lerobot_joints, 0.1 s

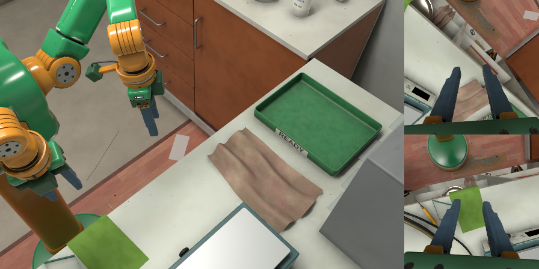R joints 124 5 -90 82 -49 89 -84, 286 49 171, -10 15 -98, 29 95 12, 36. L joints 11 131 9 124 -50 83 -99, 262 273 150, 7 7 -100, -76 65 0, 36. Torso joints 783. Camera 698 3 802, -43 40 -81, 68 73 1
{"right_j1.pos": 124.3, "right_j2.pos": 5.0, "right_j3.pos": -90.1, "right_j4.pos": 82.3, "right_j5.pos": -49.4, "right_j6.pos": 89.5, "right_j7.pos": -83.5, "right_grip.pos": 46, "left_j1.pos": 11.5, "left_j2.pos": 131.2, "left_j3.pos": 8.9, "left_j4.pos": 124.2, "left_j5.pos": -50.3, "left_j6.pos": 82.8, "left_j7.pos": -99.3, "left_grip.pos": 45, "t1.pos": 782.9}

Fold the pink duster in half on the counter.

{"right_j1.pos": 122.8, "right_j2.pos": 6.6, "right_j3.pos": -90.9, "right_j4.pos": 82.6, "right_j5.pos": -48.6, "right_j6.pos": 85.3, "right_j7.pos": -77.9, "right_grip.pos": 46, "left_j1.pos": 8.7, "left_j2.pos": 133.3, "left_j3.pos": 7.7, "left_j4.pos": 121.8, "left_j5.pos": -53.1, "left_j6.pos": 80.1, "left_j7.pos": -79.8, "left_grip.pos": 45, "t1.pos": 783.1}
